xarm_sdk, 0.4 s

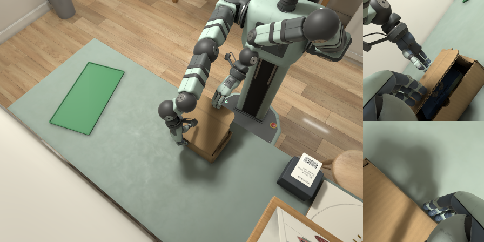R 577 -98 940, -67 27 -70, 72 -1 -69, 81, tips 13 -13 102, 18 89 104, 3 90 106, -10 90 102. L 405 -60 996, 13 -3 -99, -97 19 -14, 61, tips 12 -3 105, 18 -76 105, 3 -76 105, -10 -76 102. Base. Camera 967 147 1878, -39 -28 -88, -55 84 -3
right.set_servo_cartesian([576.5, -97.6, 940.0, -135.2, -10.9, 78.7])
right.set_gripper_position(850)
right.move_thumb(12.8, -12.7, 101.9)
right.move_index(18.1, 89.1, 104.3)
right.move_middle(3.4, 89.7, 105.6)
right.move_ring(-10.2, 89.6, 101.9)
left.set_servo_cartesian([405.0, -60.1, 995.6, -172.2, -0.2, -100.9])
left.set_gripper_position(639)
left.move_thumb(12.4, -3.2, 104.6)
left.move_index(17.5, -76.2, 105.2)
left.move_middle(3.1, -76.4, 105.0)
left.move_ring(-10.4, -75.8, 102.0)
base.move(0.0, 0.0, 0.0)

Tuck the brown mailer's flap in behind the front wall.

right.set_servo_cartesian([577.3, -98.5, 939.6, -135.1, -11.0, 78.7])
right.move_thumb(12.7, -10.5, 102.9)
right.move_index(18.0, 88.9, 104.5)
right.move_middle(3.4, 89.8, 105.6)
right.move_ring(-9.8, 89.8, 102.0)
left.set_servo_cartesian([393.7, -59.3, 965.2, -172.4, 0.0, -101.0])
left.set_gripper_position(627)
left.move_thumb(12.5, -3.5, 104.5)
left.move_index(17.6, -75.4, 105.3)
left.move_middle(3.1, -75.7, 105.1)
left.move_ring(-10.3, -76.0, 102.0)
base.move(0.0, -0.2, 0.0)
